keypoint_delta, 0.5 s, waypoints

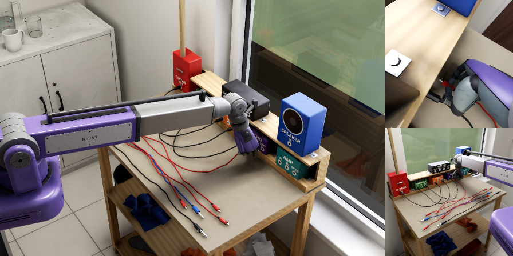R 199 1173 1410, -7 87 50, 53 45 -72, 0, tips 18 39 104, 19 57 103, 7 32 70, -8 29 64, -17 31 57. Base. Camera 2053, 0 61 80, 100 0 0

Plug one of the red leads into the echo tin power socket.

R512498507498496505503500498t504524479i505480484m500500500r500500499l500500501 B500500500
